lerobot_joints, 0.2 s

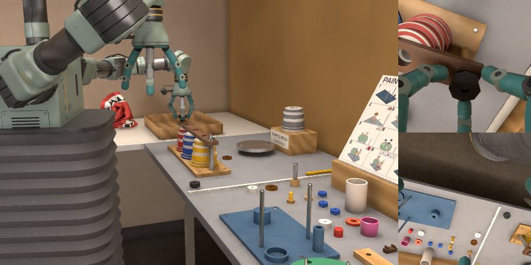R joints 117 42 -78 122 -102 129 131, 342 -170 370, 0 0 -100, 0 100 0, 142, tips 0 -82 147, 71 41 147, -71 41 147. L joints 71 79 -66 69 -134 116 104, 408 654 152, 0 0 -100, -90 44 0, 45, tips 0 30 146, 26 -15 147, -26 -15 146. Torso joints 387. Base. Camera 414 -1198 473, 4 98 -21, 100 -4 -2
{"right_j1.pos": 117.1, "right_j2.pos": 41.7, "right_j3.pos": -78.3, "right_j4.pos": 122.3, "right_j5.pos": -102.4, "right_j6.pos": 128.8, "right_j7.pos": 130.5, "right_grip.pos": 100, "right_thumb_x.pos": 0.0, "right_thumb_y.pos": -81.8, "right_thumb_z.pos": 146.7, "right_index_x.pos": 70.7, "right_index_y.pos": 40.8, "right_index_z.pos": 146.7, "right_middle_x.pos": -70.7, "right_middle_y.pos": 40.8, "right_middle_z.pos": 146.7, "left_j1.pos": 71.5, "left_j2.pos": 78.8, "left_j3.pos": -65.5, "left_j4.pos": 68.7, "left_j5.pos": -134.1, "left_j6.pos": 115.8, "left_j7.pos": 104.3, "left_grip.pos": 31, "left_thumb_x.pos": 0.0, "left_thumb_y.pos": 30.5, "left_thumb_z.pos": 146.3, "left_index_x.pos": 26.0, "left_index_y.pos": -14.9, "left_index_z.pos": 146.7, "left_middle_x.pos": -26.2, "left_middle_y.pos": -15.3, "left_middle_z.pos": 146.4, "t1.pos": 386.6, "forward.pos": 0.0, "left.pos": 0.0, "turn_left.pos": 0.0}

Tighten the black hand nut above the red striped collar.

{"right_j1.pos": 117.1, "right_j2.pos": 41.7, "right_j3.pos": -78.3, "right_j4.pos": 122.4, "right_j5.pos": -102.4, "right_j6.pos": 128.8, "right_j7.pos": 130.5, "right_grip.pos": 100, "right_thumb_x.pos": 0.0, "right_thumb_y.pos": -81.8, "right_thumb_z.pos": 146.7, "right_index_x.pos": 70.7, "right_index_y.pos": 40.8, "right_index_z.pos": 146.8, "right_middle_x.pos": -70.7, "right_middle_y.pos": 40.8, "right_middle_z.pos": 146.8, "left_j1.pos": 68.2, "left_j2.pos": 78.5, "left_j3.pos": -60.9, "left_j4.pos": 68.6, "left_j5.pos": -136.2, "left_j6.pos": 117.3, "left_j7.pos": 142.8, "left_grip.pos": 32, "left_thumb_x.pos": 0.0, "left_thumb_y.pos": 31.0, "left_thumb_z.pos": 146.5, "left_index_x.pos": 25.6, "left_index_y.pos": -14.4, "left_index_z.pos": 146.5, "left_middle_x.pos": -25.9, "left_middle_y.pos": -14.7, "left_middle_z.pos": 146.7, "t1.pos": 386.6, "forward.pos": -0.2, "left.pos": 0.1, "turn_left.pos": 0.0}
